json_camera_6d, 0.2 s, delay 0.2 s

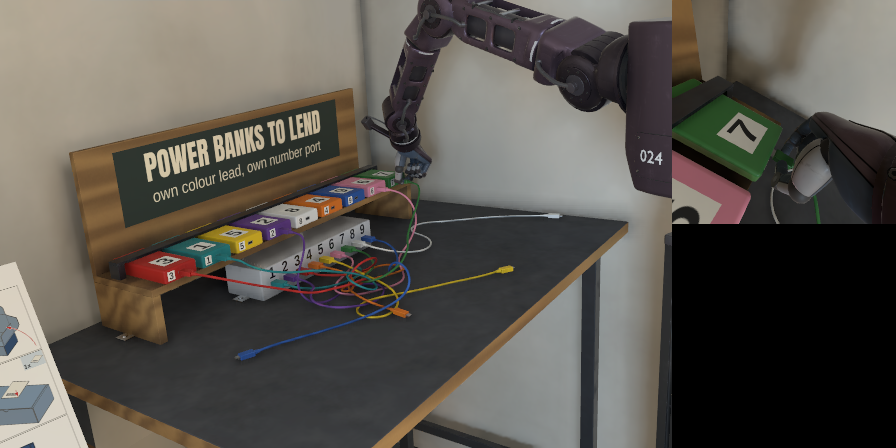R 150 -88 1601, -17 91 39, 64 -20 74, 1, tips 13 29 91, 15 48 92, 5 38 53, -9 36 47, -18 36 43. Base. Camera 1322, -9 -95 -29
{"arm": {"position": [0.150, -0.088, 1.601], "rotation": [-0.745, -0.377, 0.549, 0.644, -0.195, 0.740], "gripper": 0.001, "thumb": [0.013, 0.029, 0.091], "index": [0.015, 0.048, 0.092], "middle": [0.005, 0.038, 0.053], "ring": [-0.009, 0.036, 0.047], "little": [-0.018, 0.036, 0.043]}, "base": [0.000, 0.000, 0.000]}

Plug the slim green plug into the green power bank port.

{"arm": {"position": [0.142, -0.091, 1.604], "rotation": [-0.777, -0.378, 0.503, 0.625, -0.365, 0.690], "gripper": 0.000, "thumb": [0.020, 0.052, 0.075], "index": [0.021, 0.027, 0.074], "middle": [0.005, 0.038, 0.053], "ring": [-0.009, 0.036, 0.047], "little": [-0.018, 0.036, 0.043]}, "base": [0.000, 0.000, 0.000]}
